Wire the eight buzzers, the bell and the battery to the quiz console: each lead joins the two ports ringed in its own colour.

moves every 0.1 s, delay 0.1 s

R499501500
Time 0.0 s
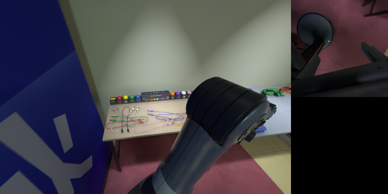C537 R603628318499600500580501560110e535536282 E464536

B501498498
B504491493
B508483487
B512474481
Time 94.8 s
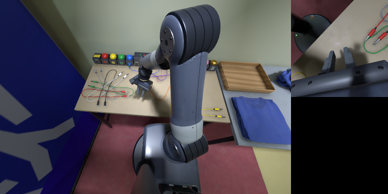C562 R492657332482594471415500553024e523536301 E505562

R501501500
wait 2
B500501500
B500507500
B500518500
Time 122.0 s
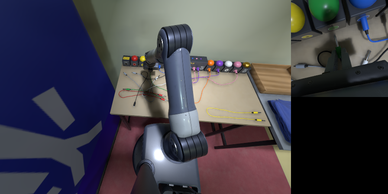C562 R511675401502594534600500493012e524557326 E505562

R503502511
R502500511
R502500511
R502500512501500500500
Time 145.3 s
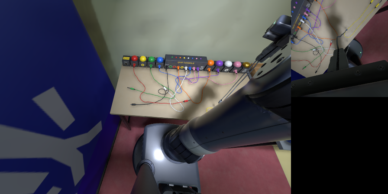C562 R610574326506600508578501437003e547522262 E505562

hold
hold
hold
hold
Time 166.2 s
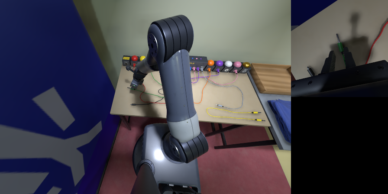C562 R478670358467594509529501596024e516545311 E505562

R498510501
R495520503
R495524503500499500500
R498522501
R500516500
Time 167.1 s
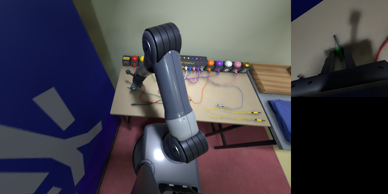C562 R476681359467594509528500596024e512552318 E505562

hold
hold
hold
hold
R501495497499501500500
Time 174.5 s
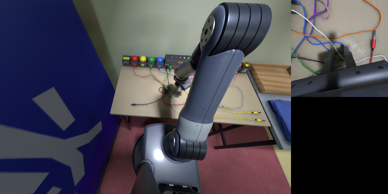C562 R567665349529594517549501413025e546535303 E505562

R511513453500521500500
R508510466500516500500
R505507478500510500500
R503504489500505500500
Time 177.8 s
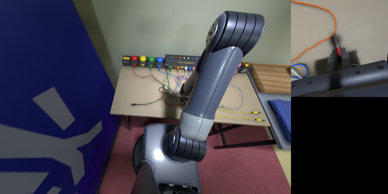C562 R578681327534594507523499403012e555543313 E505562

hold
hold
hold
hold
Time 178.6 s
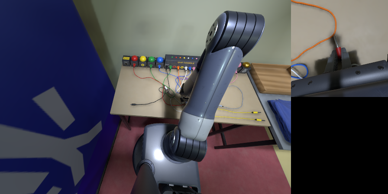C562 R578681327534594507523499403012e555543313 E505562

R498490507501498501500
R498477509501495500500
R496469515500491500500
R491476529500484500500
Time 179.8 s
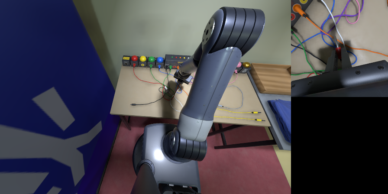C562 R567668369516595528586500449012e550540310 E505562

R488505552501472500500
R493512544500479500500
R497517534500486500500
R500516522501492500500
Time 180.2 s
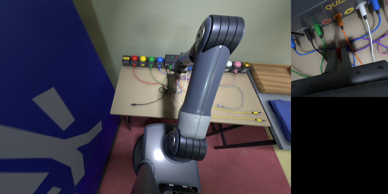C562 R562670391505594533599500485012e551549320 E505562

R501510512501496500500
R501504504
hold
hold
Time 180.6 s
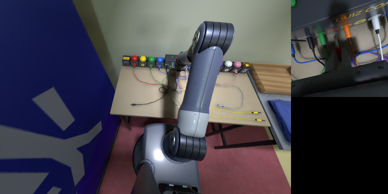C562 R562675397502594534600500493012e552554325 E505562

hold
R500501499
hold
R500501501
R500502504499500500500
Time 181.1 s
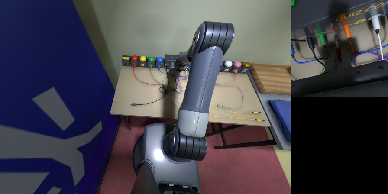C562 R562675397502594534600500493012e552555325 E505562

R500502507
R500502509
R501500511
R501500512
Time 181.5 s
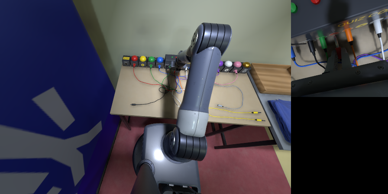C562 R562675401502594533600500493012e552557327 E505562

R501500513501500500500
R501500513502500500500
R501500514
R501499513
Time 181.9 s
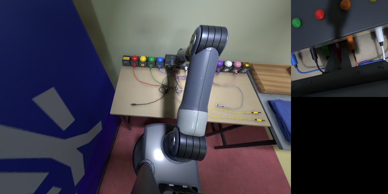C562 R562676406502594533600500493012e552559329 E505562

R501499515
R501499516
R501500513
hold
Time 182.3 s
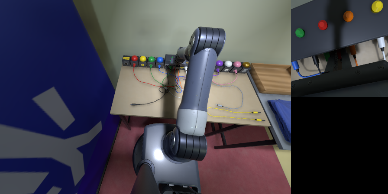C562 R563675409502595532600500493012e552561331 E505562

hold
hold
R500500505502500500500
R500500500500500500510
R500500499500500500509
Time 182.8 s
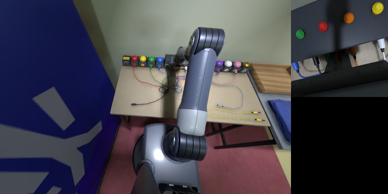C562 R563675409502595532600500493012e552561331 E505562

hold
hold
hold
R500500499
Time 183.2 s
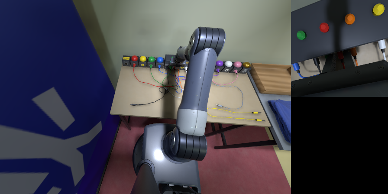C562 R562675409502595532600500493021e552561330 E505562

hold
R500500499
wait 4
R500500499
hold
hold
R500493496500499500500
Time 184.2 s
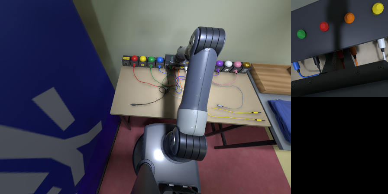C562 R562675408502595532600500493021e552561330 E505562

R500485492
R499475484499496500500
R498471474497492500500
R497474461494485500500
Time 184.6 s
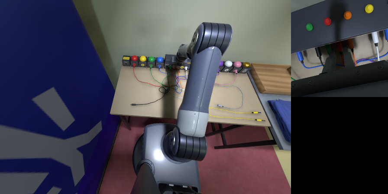C563 R562667403501595531600500498021e552556326 E505562

R495483450491480499503
R495490444490477499500
R494494439490475498500
R494501438491474497500
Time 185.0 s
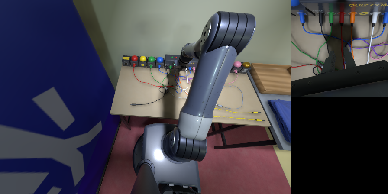C562 R560660382495598518596500528024e552544314 E505562

R494507437491475496500
R494513439491477495500
R495516445493479495500
R496513460495485496500
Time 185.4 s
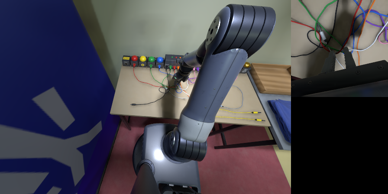C562 R557663356497600504580500560024e550537305 E505562

R498508474496491497500
R499505487498495499500
hold
hold
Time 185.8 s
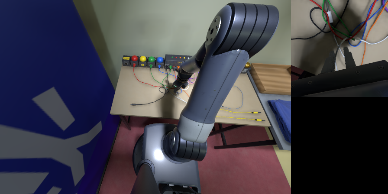C562 R556666346500600500572500570024e549535303 E505562

hold
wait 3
R509500492500495500497
R518500484500490500495
R524502478500486500500
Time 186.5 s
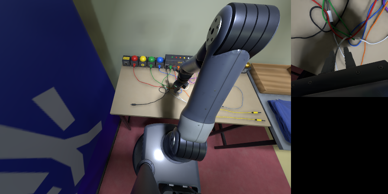C562 R559666344500600500568500573019e551535302 E505562

R526508477500485499500
R518521484500490499500
R508533492500495500500
R502534498
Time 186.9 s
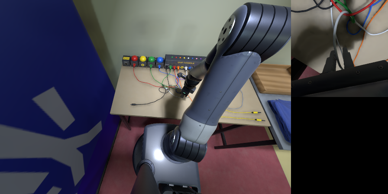C562 R567670337500600500555500584019e556536302 E505562

R501527500
R500518500
R500510499
hold
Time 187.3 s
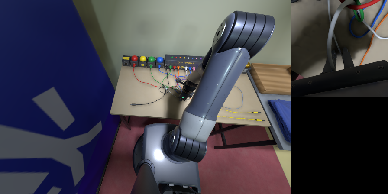C562 R567681336500600500554500584019e559543312 E505562

hold
R500502499500500500481
hold
R501502500
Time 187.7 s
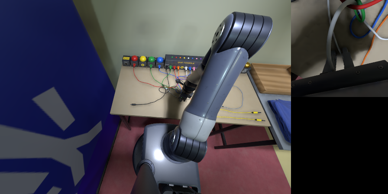C562 R567682336500600500554501584015e559543312 E505562

hold
hold
hold
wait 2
R504498498500499499500
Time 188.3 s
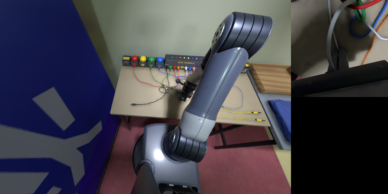C562 R567682336499600500554501584003e560543312 E505562

R508494495
R513487491500498500500
R517482488500497500500
R521480487500496500500
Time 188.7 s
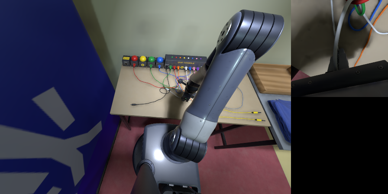C562 R572677334500600500552500586003e561541309 E505562

R526482487500494500500
R532489489500491500500
R536496493500489500500
R539502496499487500500
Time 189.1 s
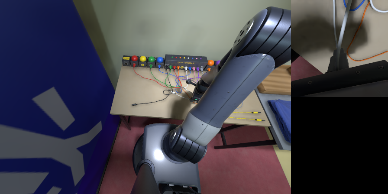C562 R584671329500600500542500591003e565536299 E505562

R538506498499486499500
R536511502500487499500
R534514505500488499500
R528516507500489500500
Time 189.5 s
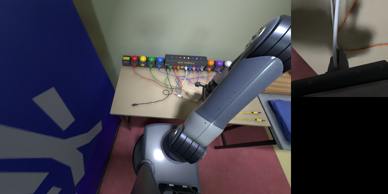C562 R600674329500600499523501597003e574540300 E505562

R522515508501491500500
R515512506501494499500
R508508503500496499500
R503504502
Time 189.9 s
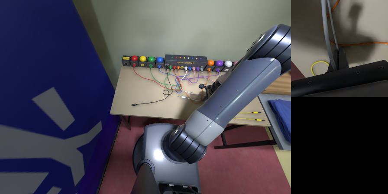C562 R608679332500600500511500599003e582546303 E505562

hold
hold
R500500499
R500500499500500500525
hold
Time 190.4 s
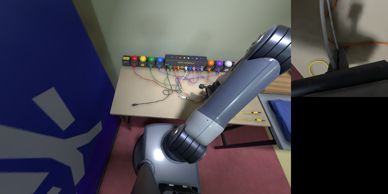C562 R609680332500600499510501599005e583547304 E505562

hold
hold
hold
hold
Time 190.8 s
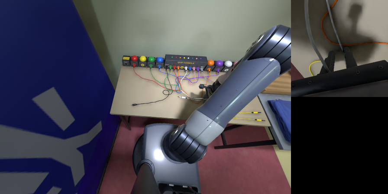C562 R609680332500600499510501599028e583547304 E505562

R500500500
R500494501
R500486503
R499473507501500503500
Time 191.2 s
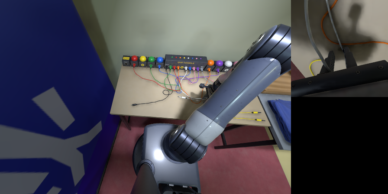C562 R609677333500600499510501599028e581545302 E505562

R498462511501500505500
R497458513501500506500
R496460513500500507500
R496470510500500506500
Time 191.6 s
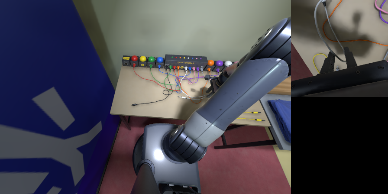C562 R608662338493600501510500599028e577540297 E505562

R498481506500500504500
R499492502
R500498500
hold
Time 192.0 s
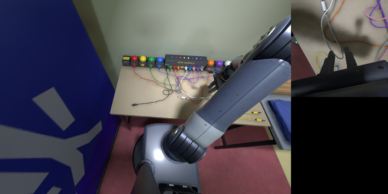C562 R607654340488599500510501599028e574537295 E505562

hold
hold
hold
hold
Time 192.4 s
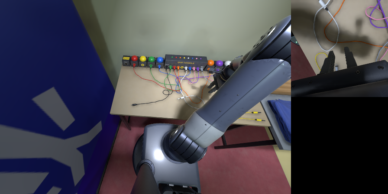C562 R607654340488599500510501599028e574537295 E505562

R499502500
hold
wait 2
R489506499501497502500
R476512499501493505500
